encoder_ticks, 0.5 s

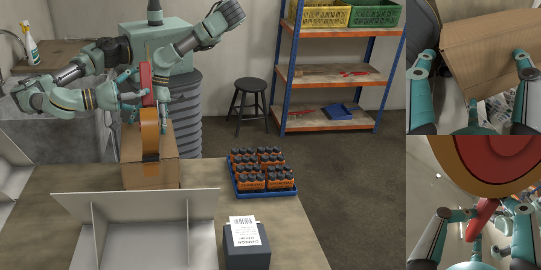R joints 71 64 -57 91 -37 70 -17, 513 -223 1260, 14 99 0, -95 13 -27, 69, tips 0 1 136, 38 24 146, -63 51 147. L joints 120 -7 -111 117 -110 54 116, 345 -157 1039, 20 -31 -93, 98 8 18, 142, tips 0 83 146, 71 -41 147, -72 -42 146. Torso joints 410. Base. Camera 1423 -530 1695, -75 40 -53, 47 88 0
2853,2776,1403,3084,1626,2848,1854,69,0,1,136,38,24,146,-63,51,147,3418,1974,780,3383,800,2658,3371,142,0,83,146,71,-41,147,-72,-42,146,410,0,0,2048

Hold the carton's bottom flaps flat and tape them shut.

2839,2803,1422,3160,1607,2823,1798,56,0,21,117,27,7,142,-64,36,150,3410,1965,771,3370,826,2663,3345,134,0,68,151,71,-41,147,-51,-34,152,410,0,0,2048
